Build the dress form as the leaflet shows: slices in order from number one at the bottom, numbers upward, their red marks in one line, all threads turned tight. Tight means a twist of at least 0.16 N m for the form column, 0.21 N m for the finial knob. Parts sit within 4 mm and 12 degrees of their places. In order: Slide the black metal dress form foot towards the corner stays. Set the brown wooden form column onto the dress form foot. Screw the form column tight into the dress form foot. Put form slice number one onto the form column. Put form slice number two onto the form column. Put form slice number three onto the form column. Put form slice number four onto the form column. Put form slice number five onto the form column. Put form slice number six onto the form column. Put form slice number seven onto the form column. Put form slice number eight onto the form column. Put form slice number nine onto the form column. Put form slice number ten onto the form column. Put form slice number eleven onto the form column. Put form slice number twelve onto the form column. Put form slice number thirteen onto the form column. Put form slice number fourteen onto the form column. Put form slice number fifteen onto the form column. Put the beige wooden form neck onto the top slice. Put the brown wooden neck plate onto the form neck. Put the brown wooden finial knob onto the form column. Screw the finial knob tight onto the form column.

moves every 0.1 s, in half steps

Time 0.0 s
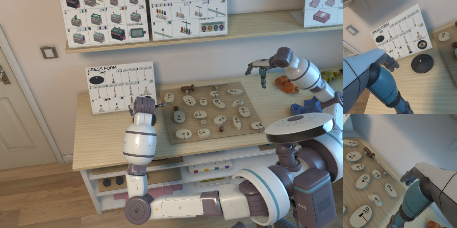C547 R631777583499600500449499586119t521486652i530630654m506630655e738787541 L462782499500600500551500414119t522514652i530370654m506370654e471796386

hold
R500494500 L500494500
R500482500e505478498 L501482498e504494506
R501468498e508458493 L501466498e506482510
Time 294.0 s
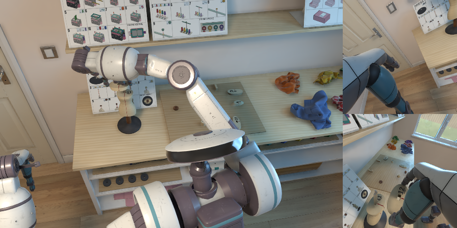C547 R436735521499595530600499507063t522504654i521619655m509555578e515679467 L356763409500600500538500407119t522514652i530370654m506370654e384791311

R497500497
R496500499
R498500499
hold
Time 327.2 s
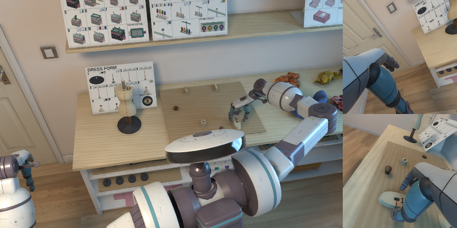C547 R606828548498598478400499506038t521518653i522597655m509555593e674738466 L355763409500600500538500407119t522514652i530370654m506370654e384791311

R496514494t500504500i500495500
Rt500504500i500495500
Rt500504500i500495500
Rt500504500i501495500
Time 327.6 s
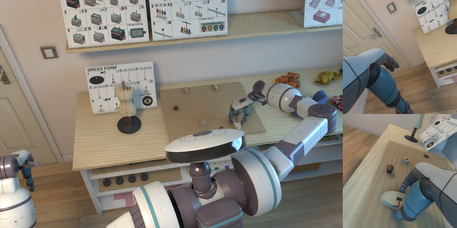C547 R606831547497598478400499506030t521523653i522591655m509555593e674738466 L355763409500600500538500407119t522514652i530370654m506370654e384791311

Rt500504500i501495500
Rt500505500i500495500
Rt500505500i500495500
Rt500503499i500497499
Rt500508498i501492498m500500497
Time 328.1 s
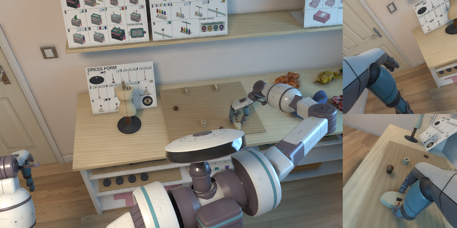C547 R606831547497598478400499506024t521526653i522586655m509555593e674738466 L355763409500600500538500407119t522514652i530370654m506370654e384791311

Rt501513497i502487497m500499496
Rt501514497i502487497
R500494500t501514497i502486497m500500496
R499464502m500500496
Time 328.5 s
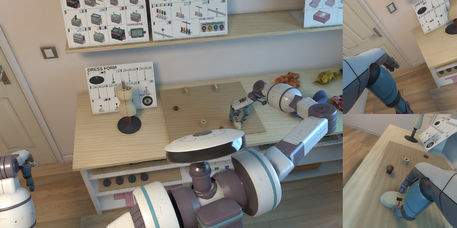C547 R606831547497598478400499506022t521528653i523586655m509554588e674738466 L355763409500600500538500407119t522514652i530370654m506370654e384791311

R494430500500504500500m500500496
R469410498500510500500m500500496
R442410495500516500500
R413420496500522500500m500500496e503480497
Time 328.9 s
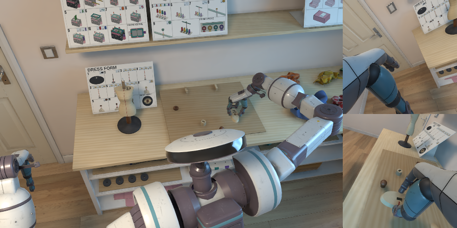C547 R597812547496598479401499514022t521528653i522586655m509554583e677735463 L355763409500600500538500407119t522514652i530370654m506370654e384791311

R396432495500528500500e499476502
R386438493500532500500m500501497e494478506
R387438491499534502500e491482508
R387436491501536503500e488480511
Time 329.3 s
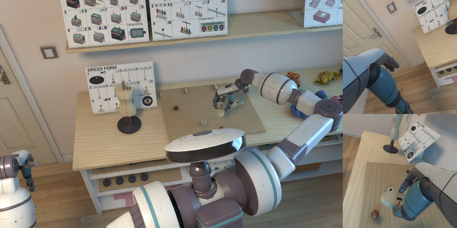C547 R577800546492597479406500534022t521528653i522586655m509555580e675731464 L355763409500600500538500407119t522514652i530370654m506370654e385791311

R387438491501538503500e485470514
R387438491501538503500
R386438493501540503500
R386438493502542501500
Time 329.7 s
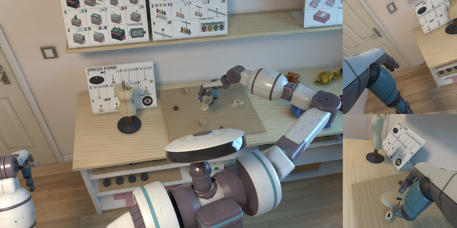C547 R553787544486597482419500559022t521528653i522586655m509555579e670724469 L355763409500600500538500407119t522514652i530370654m506370654e384791311

R385438491502544501500e452440537
R385438491502544501500e444446542
R385436491502544501500e433458549
R384438493502542501500e421452552
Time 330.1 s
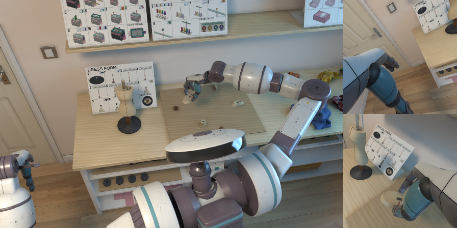C547 R526772542481597488444500583022t521528653i522586655m509555579e659714478 L355763409500600500538500407119t522514652i530370654m506370654e384791311

R384438493502542501500e408432549
R384438493502542501500e396428547
R385438491503542499500e384428543
R384438493503540499500e375428538
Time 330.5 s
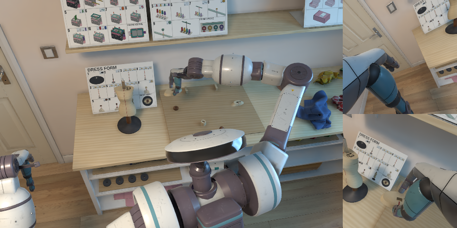C547 R505761541478597493468499595022t521528653i522586655m509555579e638699488 L355763409500600500538500407119t522514652i530370654m506370654e384791311

R384438493503538499500e367428531
R384438493500536500500e364430522
R385440491500532500500e361436512
R383438490503530499500e359444505
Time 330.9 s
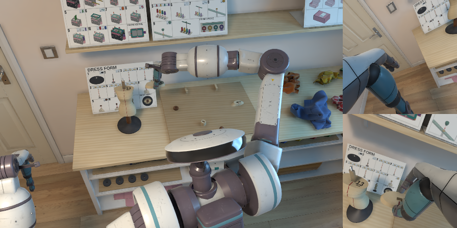C547 R478746539477597499496500600022t521528653i522586655m509555579e610685493 L355763409500600500538500407119t522514652i530370654m506370654e384791311

R387438491503526499500e361450498
R401446492503520499500e380460491
R422456495500516500500e405472489
R454476497
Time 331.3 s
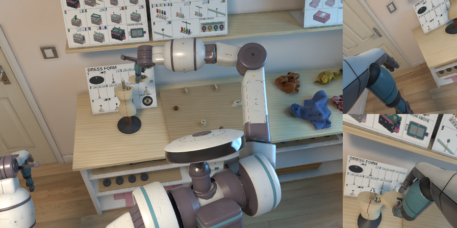C547 R460737538478597503510499600022t521528653i522586655m509555579e585677492 L355763409500600500538500407119t522514652i530370654m506370654e384791311

hold
R502500501502500501500
hold
hold
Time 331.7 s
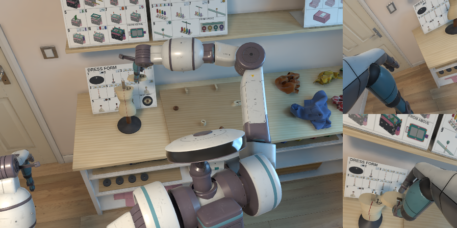C547 R459736538478597503511499599022t521528653i522586655m509555579e582676491 L356763409500600500538500407119t522514652i530370654m506370654e384791311

R468502506
R439502513
R422504518503500499500
R424504519e425506496
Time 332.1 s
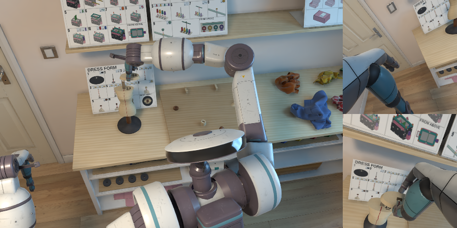C547 R446736541478598504511498599022t521528653i522586655m509555579e572678492 L355763409500600500538500407119t522514652i530370654m506370654e384791311

R439504513e441506495
R457506509e457508496
R479514506e477510501
R491520503e491508503
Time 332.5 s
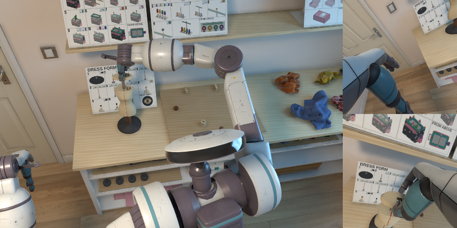C547 R438738542478598504511498599022t521528653i522586655m509555579e562680491 L355763409500600500538500407119t522514652i530370654m506370654e384791311

R497526501e498510506
R500530500e503510505
R500530500
R500528500
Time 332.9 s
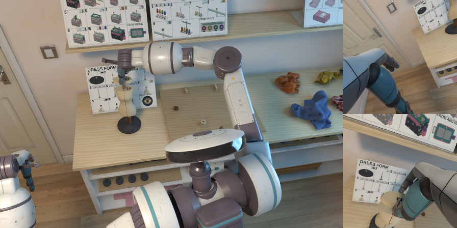C547 R438744543478597504511498599022t522528653i522586655m509555579e561682492 L355763409500600500538500407119t522514652i530370654m506370654e384791311

R500542500
R501558498e499520510
R501558498e499520510
R500542500e500514506
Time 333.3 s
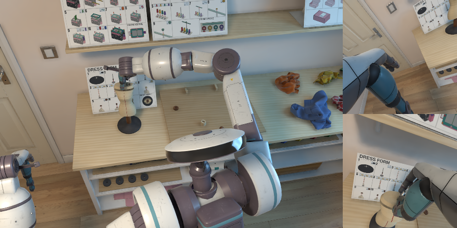C547 R438755543478597505511498599022t522528653i522586655m509555579e561686494 L355763409500600500538500407119t522514652i530370654m506370654e384791311

R500522500
hold
R501498498t499513498i502485497m500501499
hold
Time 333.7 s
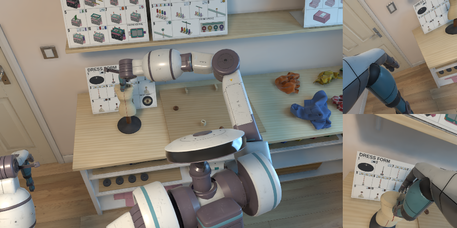C547 R438757543478597505511498599023t521528653i522586655m509556579e561687495 L355763409500600500538500407119t522514652i530370654m506370654e384791311

Rt500510499i502488498
R500502500t501503499i501496499m500499500
Rt501500500i500501500m500499501
R501500498t501499500
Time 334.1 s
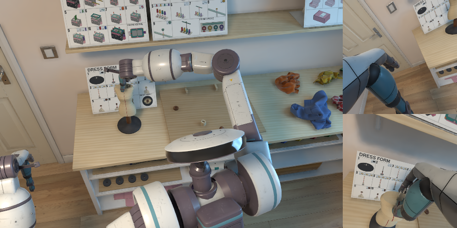C547 R438757543478597505511498599024t522527653i523588655m509555579e561687495 L355763409500600500538500407119t522514652i530370654m506370654e384791311

R503494499t500499500i500501500
R524474498
R550456496500498500500t500497500i500502500
R584454495499496502500t500494500i499507500m500499504e591472499
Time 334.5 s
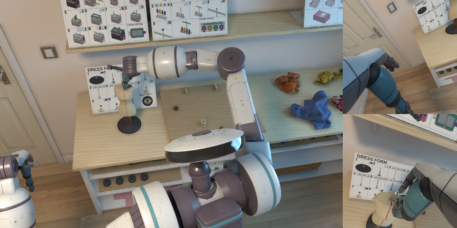C547 R445751542478597505510497599027t522525653i522589655m509555579e566685495 L355763409500600500538500407119t522514652i530370654m506370654e384791311

R609472495499496504500t500492500i499509500m500500507e618480500
R625498506501496504500m500499509e632498502
R626522519499494504500t500497500m500500508e633518505
R623538531499492504500m500500506e634532503
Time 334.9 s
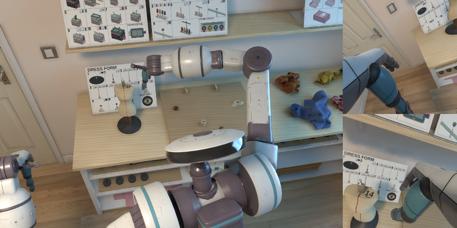C547 R470751544474597504506497600037t521518653i522597655m509554590e593684495 L355763409500600500538500407119t522514652i530370654m506370654e385791311

R619546536498492506500e629542499
R621552536498492506500e627548492
R621550536500492506500m500500501e625550485
R621550536500490506500e623558480
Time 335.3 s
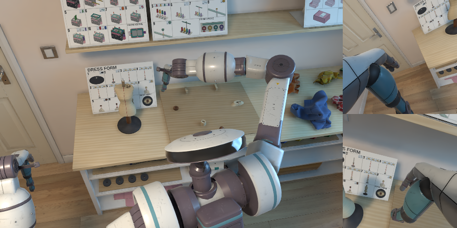C547 R495762551470595503500497600038t522518653i522597655m509554592e620693493 L355763409500600500538500407119t522514652i530370654m506370654e384792311

R620550538500490506500e619558473
R620552538499490508500e615560465
R618552538499490508500e611560459
R621550536499490508500e601562456
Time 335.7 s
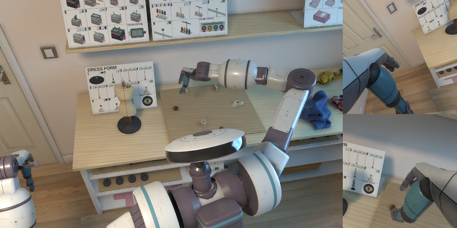C547 R517771558465594501494497600038t522518653i522597655m509554593e644706486 L355763409500600500538500407119t522514652i530370654m506370654e384791311

R621550536499490508500e594560452
R620552538499490508500e584556450
R620550538499490508500e577548448
R620550538499490508500e568546449
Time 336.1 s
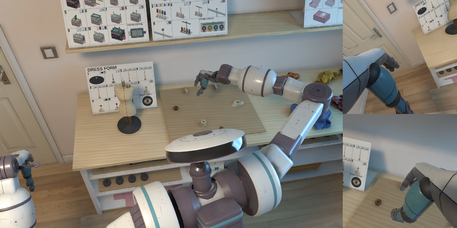C547 R542781566460592498486497599038t522518653i522597655m509554593e662717476 L355763409500600500538500407119t522514652i530370654m506370654e384791311

R620550538499492508500e558548454
R620550538497492508500e548544459
R621550536497490508500e540538463
R621552536500490506500e532534468
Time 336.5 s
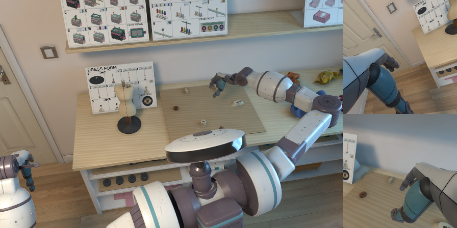C547 R570793575455589493479497598038t522518653i522597655m509554593e673726467 L355763409500600500538500407119t522514652i530370654m506370654e385791311

R618550538500492506500
R618550538500492506500
R620550538498492506500
R620552538498494506500
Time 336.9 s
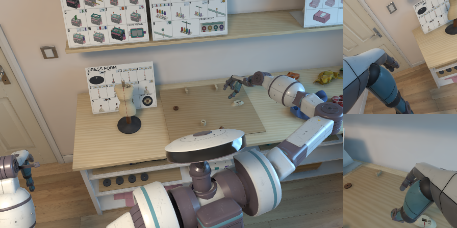C547 R595803583451587490473496596038t522518653i522597655m509554593e677733463 L355763409500600500538500407119t522514652i530370654m506370654e384791311

R618550538499494504500e496522505
R617552535499494504500e489522513
R607554534501494504500e482526523
R576564524e482532523
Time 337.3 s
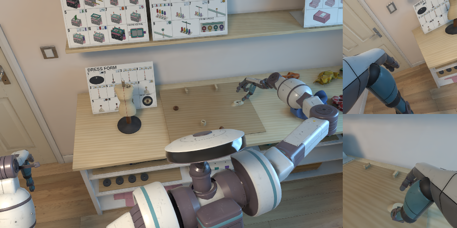C547 R616813589449585487469496595038t522518653i522597655m509554593e675739465 L355763409500600500538500407119t522514652i530370654m506370654e384791311

R544564515500498500500e482532517
R518546504e490528509
Re497510503
hold
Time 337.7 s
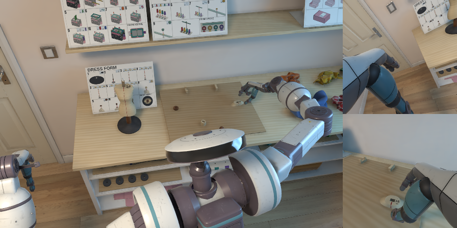C547 R622822591448585486468496595038t522518653i522597655m509554593e672744468 L355763409500600500538500407119t522514652i530370654m506370654e384792311

hold
hold
R499502502
R491510501t500504500i500496500
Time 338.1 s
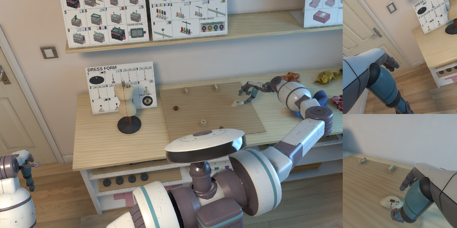C547 R622822591449585487469496595037t522518653i522597655m509554593e672744468 L355763409500600500538500407119t522514652i530370654m506370654e384791311

R472524501t500505500i500495500
R464536501t500505500i500495500e491524508
R468538500500498500500t500504500i501494500e492532506
R481532500t500504500i501494500
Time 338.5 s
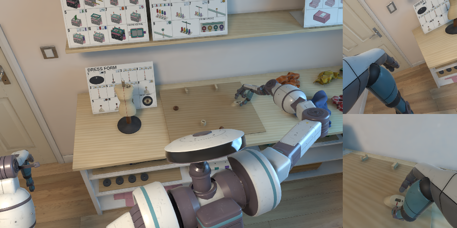C547 R615829591449585486468496595028t522524653i522590655m509554593e670748469 L355763409500600500538500407119t522514652i530370654m506370654e384791311

R491518501i501494500
R498508499t500504500i501494500
Rt500504500i501494500
Rt500504500i500494500
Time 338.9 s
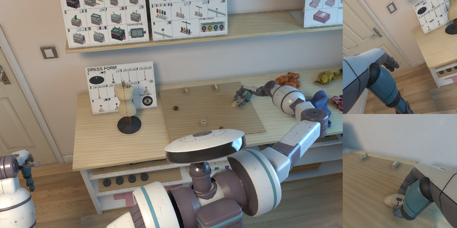C547 R615831591449585486468496595020t522528653i523583655m509554593e670749470 L355763409500600500538500407119t522514652i530370654m506370654e384791311

Rt500504500i500495500
Rt500501500i500498500
Rt500507499i501493498m500500499
Rt501513497i502487496m500499496
Rt501517496i502484495
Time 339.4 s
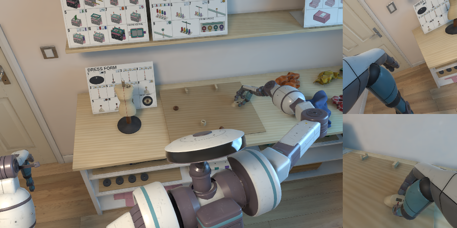C547 R615831591449585486468496595017t522529653i523580655m509554591e670749470 L355763409500600500538500407119t522514652i530370654m506370654e384791311

Rm500500496
Rt501517496i503484495m500500496
Rm500500496
Rm500500496
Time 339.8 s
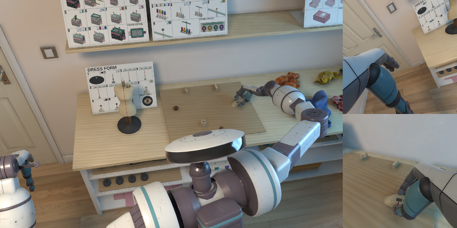C547 R615831591449585486468496595016t521530653i524580655m509554586e670749470 L355763409500600500538500407119t522514652i530370654m506370654e384791311

hold
R500498500m500500496
R498496499
R498494499
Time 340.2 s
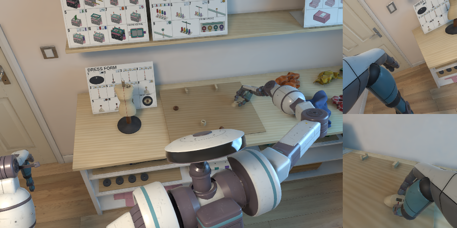C547 R615830591449585486468496595016t521530653i524580655m509554581e670749470 L355763409500600500538500407119t522514652i530370654m506370654e384791311

R500492500t502517496m500501498
R500474500
R496444499
R482422485m500501499
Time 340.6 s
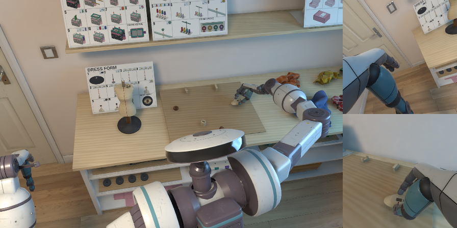C547 R614825591449585486468496595017t521530653i524580655m509555579e671747468 L355763409500600500538500407119t522514652i530370654m506370654e384791311

R455420466500502500500
R432432445500504500500
R417446434e536472455
R410456430500504500500e530474460
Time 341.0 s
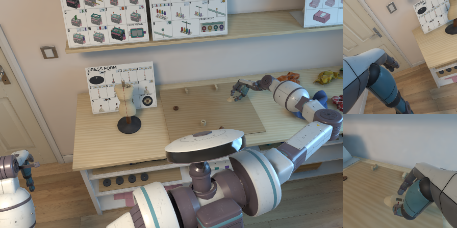C547 R602810581449585488470496595017t521530653i524580655m509556579e679741460 L355763409500600500538500407119t522514652i530370654m506370654e384791311

R406458428499504502500
R407458426499504502500
R407460426499504502500
R407458426499504502500
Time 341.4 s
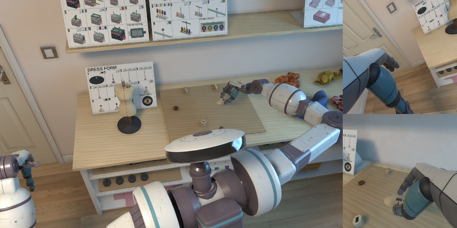C547 R582802566448585490474495596017t521530653i524580655m509556579e683738454 L355763409500600500538500407119t522514652i530370654m506370654e384791311

R407458426500506500500
R406458428498506499500
R402456433497506501500
R400454441499506502500e485486525
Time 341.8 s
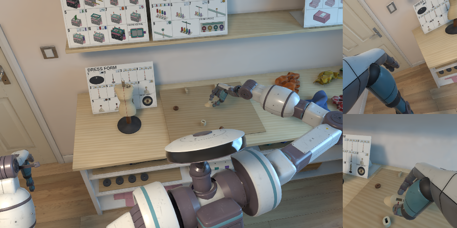C547 R562792551448585492478496597017t521530653i524580655m509556579e683738454 L355763409500600500538500407119t522514652i530370654m506370654e384791311

R398452447499506502500e475480536
R396446452500504500500
R394448458498504499500
R391446467498506499500t503517496
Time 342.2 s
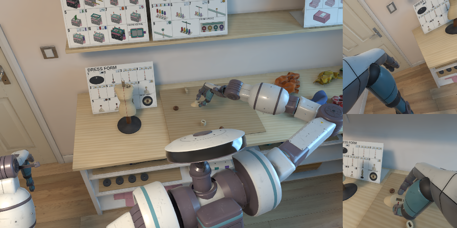C547 R541782540448585494482496598017t521530653i524580655m509556579e677734463 L355763409500600500538500407119t522514652i530370654m506370654e384791311

R389444478500506500500e435468573
R391440486500506500500
R391438493500506500500
R391438499500506500500
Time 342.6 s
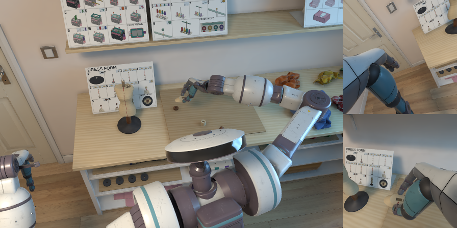C547 R518769537448585496487496599017t522530653i524580655m509556579e661727478 L355763409500600500538500407119t522514652i530370654m506370654e384791311

R391440505500506500500e401456568
R391438510500506500500
R390436507502506501500
R392436508502506501500e390458550
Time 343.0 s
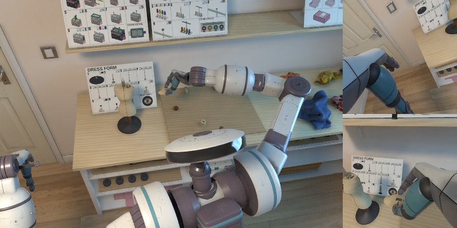C547 R498758538448585498490497599017t522530653i524580655m509556579e640719492 L355763409500600500538500407119t522514652i530370654m506370654e384791311

R392436508502506501500e389454543
R392438508e389452534
R392440508500504500500
R400444509
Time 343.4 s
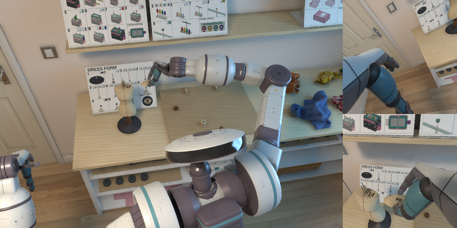C547 R472744540448585500494497600017t522530653i524580655m509556579e617709499 L355763409500600500538500407119t522514652i530370654m506370654e384791311

R415450507502504501500
R444466504e439476507
R476482502
hold
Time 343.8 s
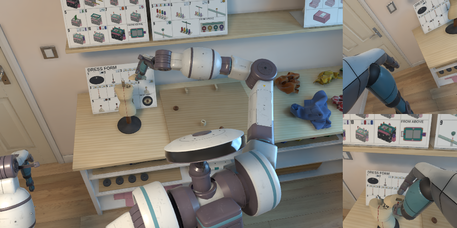C547 R459736541448585501496496600017t522530653i524580655m509556579e604704501 L355763409500600500538500407119t522514652i530370654m506370654e384791311

hold
hold
hold
R468502502
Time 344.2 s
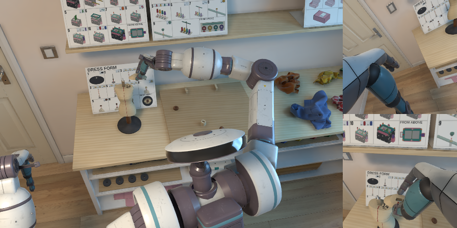C547 R460736541447585501496496600017t522530653i524580655m509556579e604705501 L355763409500600500538500407119t522514652i530370654m506370654e384791311

R437502504501502498500
R420502507e420490507
R422502507502502501500e425492504
R437504504e440498503
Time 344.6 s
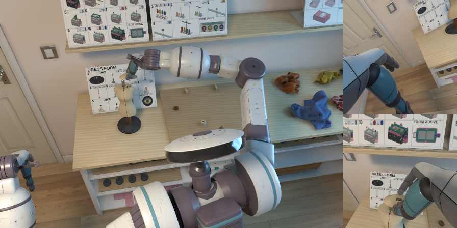C547 R447736543448586501497496600017t522530653i524580655m509556579e590703503 L355763409500600500538500407119t522514652i530370654m506370654e384791311

R459508503e455500502
R480514504
R491520501
R497526501
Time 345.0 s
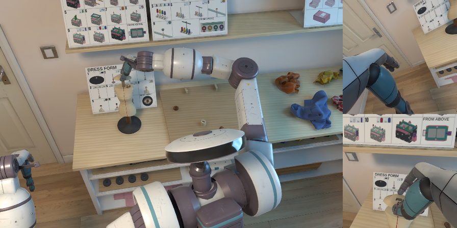C547 R439739543448585502497496600017t522530653i524580655m509556579e583704503 L355763409500600500538500407119t522514652i530370654m506370654e384791311

R498530499
R500530500
R500526500
R500530500
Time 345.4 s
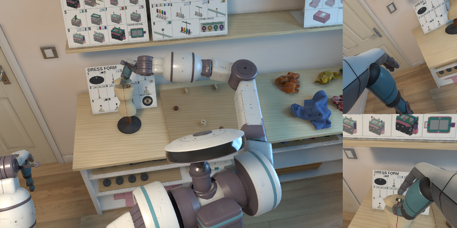C547 R439745543448585503497495600017t522530653i524580655m509556579e584708504 L355763409500600500538500407119t522514652i530370654m506370654e384791311

R501534498e501510503
R500536500
R500532500
R500522500
